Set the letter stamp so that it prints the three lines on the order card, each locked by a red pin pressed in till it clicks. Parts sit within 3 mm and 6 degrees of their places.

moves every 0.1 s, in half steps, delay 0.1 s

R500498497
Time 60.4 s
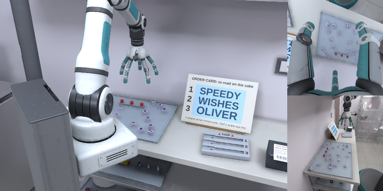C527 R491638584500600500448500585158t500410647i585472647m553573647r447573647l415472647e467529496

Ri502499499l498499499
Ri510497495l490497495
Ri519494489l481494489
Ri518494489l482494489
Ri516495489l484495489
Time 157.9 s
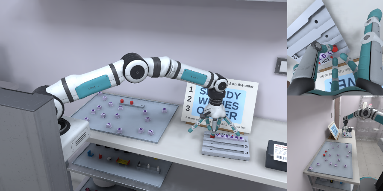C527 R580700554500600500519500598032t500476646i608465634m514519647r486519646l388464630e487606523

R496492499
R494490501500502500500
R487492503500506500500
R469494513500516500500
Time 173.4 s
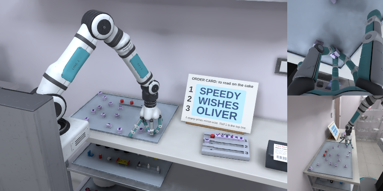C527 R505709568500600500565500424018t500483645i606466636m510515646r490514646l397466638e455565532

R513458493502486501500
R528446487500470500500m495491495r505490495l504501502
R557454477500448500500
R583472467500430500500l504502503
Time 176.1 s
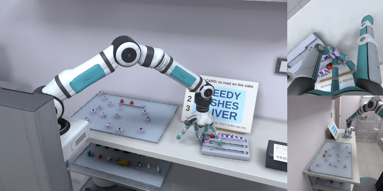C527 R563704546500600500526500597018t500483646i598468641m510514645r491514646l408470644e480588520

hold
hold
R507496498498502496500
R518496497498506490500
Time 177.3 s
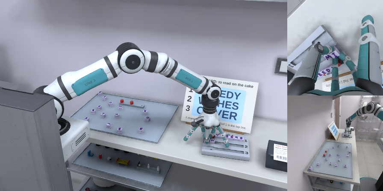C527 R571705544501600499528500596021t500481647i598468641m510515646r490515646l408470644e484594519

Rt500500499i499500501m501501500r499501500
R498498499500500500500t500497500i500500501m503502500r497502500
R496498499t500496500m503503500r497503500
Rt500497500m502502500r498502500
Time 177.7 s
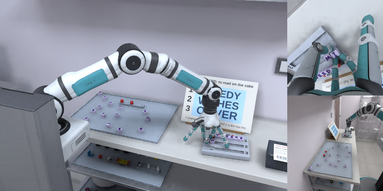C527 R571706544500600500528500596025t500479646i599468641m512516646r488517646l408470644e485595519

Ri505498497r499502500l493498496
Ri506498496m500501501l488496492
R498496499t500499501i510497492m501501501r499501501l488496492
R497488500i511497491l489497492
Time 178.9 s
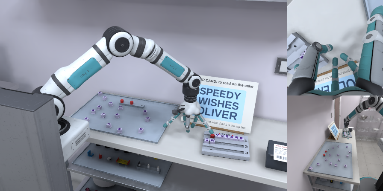C527 R548699562500600500528500596032t500476647i611464631m514519646r486519647l389464631e473580526

R391496587502494501500
R388498587502480501500l499500499
R388498587500464500500
R390498588500446500500
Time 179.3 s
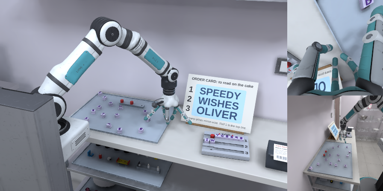C527 R525699582500600500519500598032t500476647i611464631m514519646r486519647l388463629e462572534

R391498587500434503500
R391498587500428503500
R391498587502428501500
R391498587502428501500
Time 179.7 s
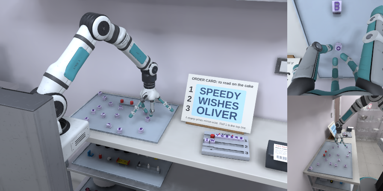C527 R501699601500600499470501595032t500476647i611464631m514519646r486519647l387464629e451569543

R392498585502426501500
R396498583502426501500
R403498579502428501500
R415498567500428500500
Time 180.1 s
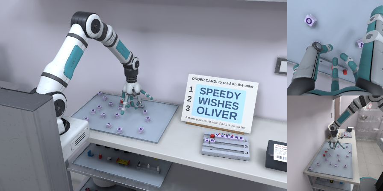C527 R478699620500600500424500565032t500476647i611464631m514519646r486519647l387464629e440570551

R429498556500428500500
R445500543502430501500
R460504530502432501500
R476510517502446501500
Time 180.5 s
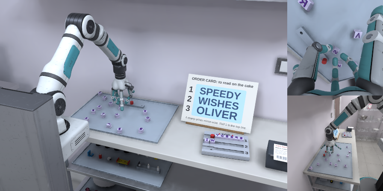C527 R464699631501600500402501517032t500476647i611464631m514519646r486519647l387464629e433572558

R488514508502462501500
R495512503502480501500
R500508500
R501502498500500500500
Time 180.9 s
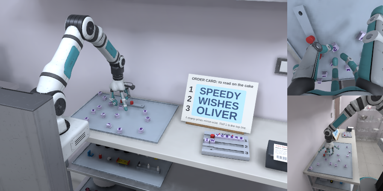C527 R461702634500600500400500493032t500476647i611464631m514519646r486519647l387464629e432574560

R501500496
hold
hold
R501498498
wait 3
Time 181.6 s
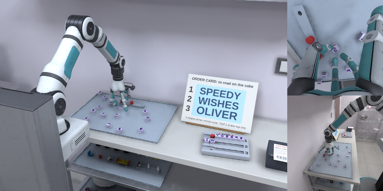C527 R461703634500600500400500493032t500476647i611464631m514519646r486519647l387464629e432575560

hold
hold
R504498495
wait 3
R501504498
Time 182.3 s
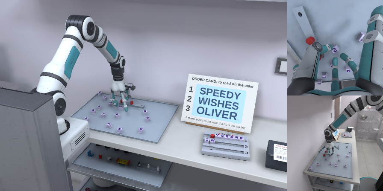C527 R462703633500600500400500493032t500476647i611464631m514519646r486519647l387464629e432575560

R503510500
R503520500
R501528498t500502500i502500498m499499500r501498500
R500526497t500503499i501500499m499498500r502497499l501500501
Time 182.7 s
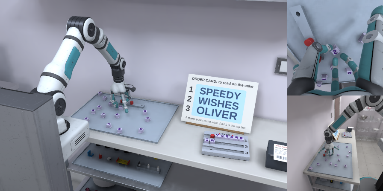C527 R462706634500600500400500493032t500476647i611464631m514519646r486519647l387464629e433576561

R501514498t500507497i499500501m497496498r504495497l504501503
R501504498t500503500i502499498m499498500r502498500l500499500
Rt500503501m498497501r502497501l499500499
Rt500497501
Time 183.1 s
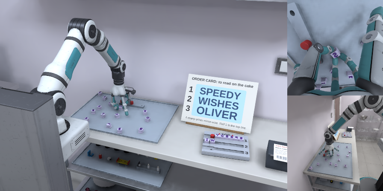C527 R462709634500600500400500493023t500481646i611464631m512517646r489516646l388463630e433578563

Rm497496500r502496500
Rt500504498m498497498r501498498
Rt500511496i499500501m496495496r504494496l500499500
Rt500515493i496501504m494492494r506491494l503501502
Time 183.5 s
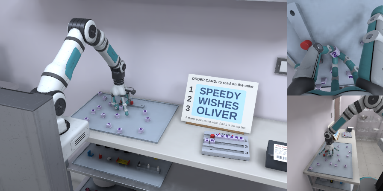C527 R462709634500600500400500493019t500482646i611464631m510515646r490514646l390464632e433578563

R501496496t500514493i493502506m494490493r507490493l506502505
R501488496500502500500i493502506m494489493l506502505
R504476495500504500500t500510495i494502505m495490494r505491495l506502505
R514456486500512500500t500508496i495502504m496492495r504493496l506502505
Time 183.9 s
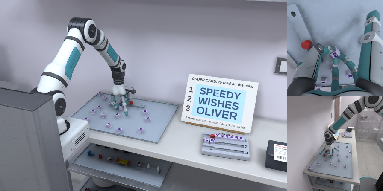C527 R462708633500600500400500494018t500483646i605466636m510515646r491514646l395466636e433578563

R531442471500526500500l504501503
R558454447500546500500i497501502
R582474427500562500500t500509495m495492495
R598490414500570500500t500511494m494491494r505492495
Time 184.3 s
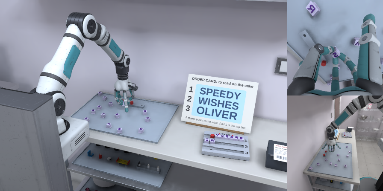C527 R474698623500600500403500526018t500483646i599468640m510515646r491514646l400467640e437570554

R603496411500572500500t500512494i499500501m493490494r505491495
R603498408500572500500i498501501m493489493r506490494
R601498410500572500500
R601498410500572500500t500512493
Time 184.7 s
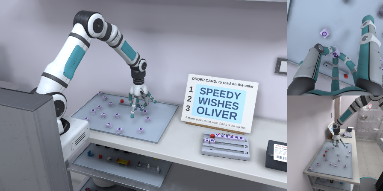C527 R493698607500600501426500567018t500483646i598468641m510515646r491514646l400467640e444568547

R603498408498572499500i497501501
R603498408498572499500
R601500410498572499500i496501502
R601498410500572500500i495501503
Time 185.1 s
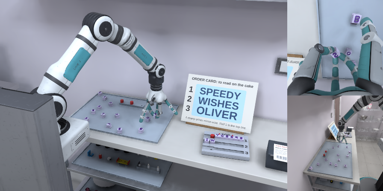C527 R515698587500600500472500596018t500483646i594470643m510515646r491514646l400467640e454569538

R601498410500570500500
R601498410498558499500
R599498413498542499500
R594498416498524499500t500510495m494490494r505492496
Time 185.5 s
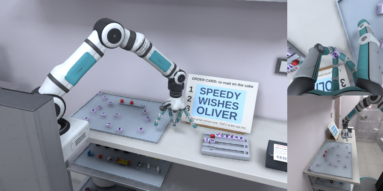C527 R538698568499600500519500598018t500483646i590470645m510515646r491514646l400467640e465573530

R587498421t500509496i500500499m494491494r505493496
R574498431
R562500442t500508496m495492495r504494496
R545504457i500501500
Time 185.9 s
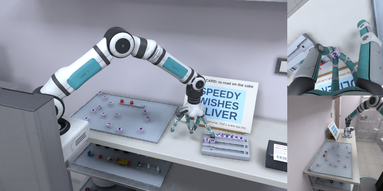C527 R556698552499600500526500597018t500483646i589471645m510515646r492514646l400467640e474580523

R532512470
R518520481
R509526489
R504520495
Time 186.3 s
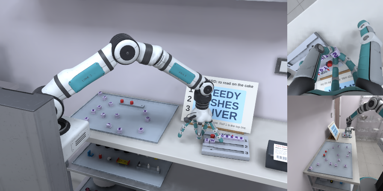C527 R562702546500600500525500597018t500483646i589471645m510515646r492514646l400467640e479585520

R500510497
hold
hold
R497498500
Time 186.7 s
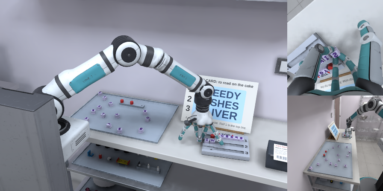C527 R563704546500600500525500597018t500483646i589472645m510515646r492514646l400467640e480587520

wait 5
R497496500
R494496501
Rt501509495r503495497
hold
R498498499
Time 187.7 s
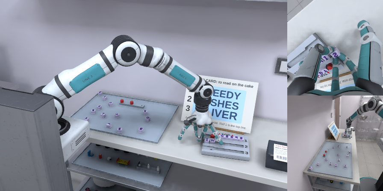C527 R562704546500600500525500597018t500483646i589472645m510515646r491514646l400467640e480587520

R501498498
R511498496
R523498493501496498500
R528500491
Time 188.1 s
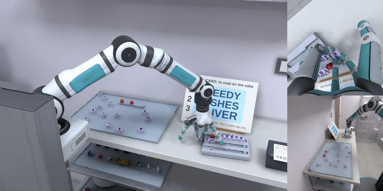C527 R564704546500600500525500597019t500483646i589472645m509515646r491515646l400467640e481588520

R528498491
R528498491
R526498493t501506497m496493496r503496498
R511502496t500502499m498498499r501498499
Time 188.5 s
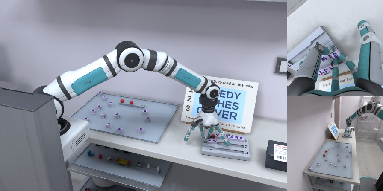C527 R570704544500600500524500597019t500483646i589472645m509515646r491515646l400467640e484593519

R496502499500500500500t500499500m500501500r499500500
R490502500m501501500r499501500
R494500498t500499500
Rm501501500r499501500
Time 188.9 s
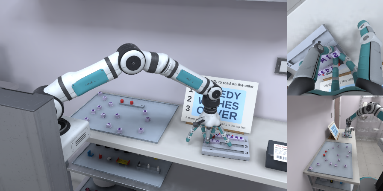C527 R571705544500600500524500597021t500481646i589472645m510516646r491516646l400467640e485595519

R497498497t500497500m502503500r498502500
Rm503503500r498503500
Rt500497500i507498497r497503500l496499497
Rt500498500i515495491l494498495
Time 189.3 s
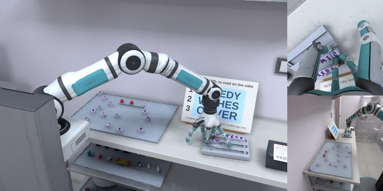C527 R571705544500600500524500597026t500479646i589472645m511519646r489517646l400467640e484595519

Rt500498500i515494490m501500500r498501500l495499496
Ri512495491m501500500l490497492
R497490500i510496492l490497492
R493480502500502500500i508498494
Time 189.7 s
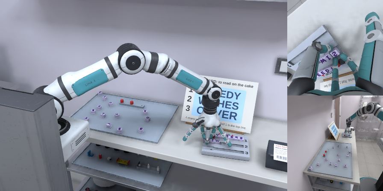C527 R571705544500600500524500597031t500477646i604466636m513519646r487519646l397467638e484595519

R480468512500510500500r499500500
R464464525500520500500l497499497
R438474548500532500500
R416488566500542500500
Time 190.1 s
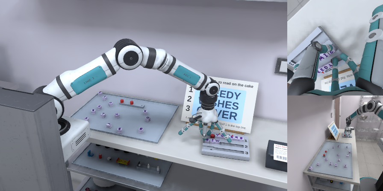C527 R568700547500600500531500595031t500476646i613464630m514520646r486519646l388464630e481589520

R400496579500548500500
R395498582500550500500
R395498582502550501500
R395496582502550501500
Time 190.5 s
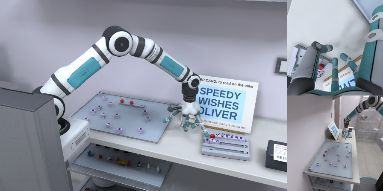C527 R548699563501600500561500579031t500476646i613464630m514520646r486519646l387463629e471578527

R395496582500550503500
R395498585500550503500
R394500584500550500500
R395498582500550500500
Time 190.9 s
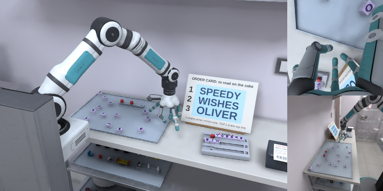C527 R525699581500600500586500551031t500476646i613464630m514520646r486519646l387463629e461572535

R395496582502550501500
R396496583502550501500
R395498582502550501500
R396498583502550501500
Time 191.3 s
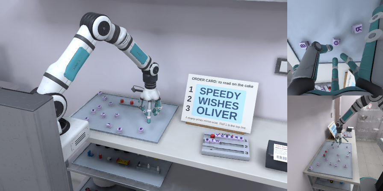C527 R503699600500600500599500516031t500476646i613464630m514520646r486519646l387463629e450569543

R396498583502550501500
R398498582500550500500
R398498582500550500500
R399500580502550501500
